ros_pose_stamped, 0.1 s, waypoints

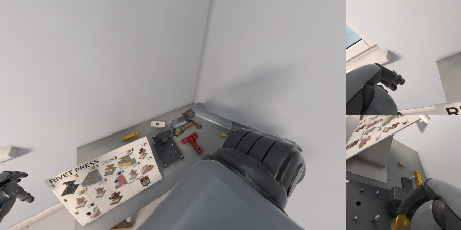R 390 -376 927, 0 0 -100, 68 73 -1, 20, tips 16 29 123, 25 66 125, 6 65 125, -14 60 121. L 557 267 1057, 0 -1 -100, -98 -18 0, 96, tips 17 13 122, 29 -106 123, 6 -107 125, -18 -107 121. Base. Head -44 47. Camera 107 -56 1548, 49 -48 -73, -70 -71 0
right_pose: {position: {x: 0.3903, y: -0.3758, z: 0.9271}, orientation: {x: -0.367, y: -0.930, z: 0.003, w: 0.001}}
right_gripper: {position: 0.0197}
right_thumb: {thumb_x: 0.0165, thumb_y: 0.0290, thumb_z: 0.1233}
right_index: {index_x: 0.0252, index_y: 0.0655, index_z: 0.1248}
right_middle: {middle_x: 0.0056, middle_y: 0.0651, middle_z: 0.1247}
right_ring: {ring_x: -0.0137, ring_y: 0.0602, ring_z: 0.1212}
left_pose: {position: {x: 0.5569, y: 0.2668, z: 1.0570}, orientation: {x: 0.769, y: -0.640, z: 0.006, w: 0.004}}
left_gripper: {position: 0.0960}
left_thumb: {thumb_x: 0.0169, thumb_y: 0.0127, thumb_z: 0.1219}
left_index: {index_x: 0.0291, index_y: -0.1060, index_z: 0.1235}
left_middle: {middle_x: 0.0056, middle_y: -0.1070, middle_z: 0.1246}
left_ring: {ring_x: -0.0180, ring_y: -0.1070, ring_z: 0.1210}
base: {forward: 0.0000, left: 0.0000, turn_left: 0.000}
head: {pan: -0.774, tilt: 0.814}

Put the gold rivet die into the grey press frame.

right_pose: {position: {x: 0.3803, y: -0.3491, z: 0.9306}, orientation: {x: -0.380, y: -0.925, z: 0.002, w: 0.002}}
right_gripper: {position: 0.0048}
right_thumb: {thumb_x: 0.0195, thumb_y: 0.0461, thumb_z: 0.1182}
right_index: {index_x: 0.0242, index_y: 0.0531, index_z: 0.1208}
right_middle: {middle_x: 0.0056, middle_y: 0.0572, middle_z: 0.1214}
right_ring: {ring_x: -0.0140, ring_y: 0.0605, ring_z: 0.1212}
left_pose: {position: {x: 0.5569, y: 0.2667, z: 1.0572}, orientation: {x: 0.769, y: -0.640, z: 0.007, w: 0.004}}
left_thumb: {thumb_x: 0.0169, thumb_y: 0.0126, thumb_z: 0.1220}
left_middle: {middle_x: 0.0056, middle_y: -0.1069, middle_z: 0.1246}
